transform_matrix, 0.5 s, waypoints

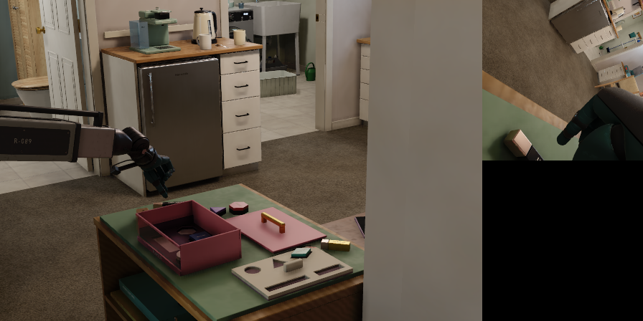R 727 146 869, 34 -22 -91, 62 79 4, 12, tips 15 25 122, 15 69 123, 6 36 87, -8 31 78, -18 32 70. Base. Camera -358 -1411 1554, 63 71 -30, 74 -67 -3
matrix: -0.708 0.616 0.344 0.727 0.578 0.786 -0.218 0.146 -0.405 0.044 -0.913 0.869; gripper: 0.012; thumb: 0.015 0.025 0.122; index: 0.015 0.069 0.123; middle: 0.006 0.036 0.087; ring: -0.008 0.031 0.078; little: -0.018 0.032 0.070
base: 0.000 0.000 0.000

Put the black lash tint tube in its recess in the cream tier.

matrix: -0.713 0.610 0.346 0.739 0.572 0.791 -0.216 0.139 -0.405 0.044 -0.913 0.832; gripper: 0.008; thumb: 0.015 0.031 0.122; index: 0.015 0.067 0.123; middle: 0.006 0.036 0.088; ring: -0.009 0.031 0.078; little: -0.018 0.032 0.071
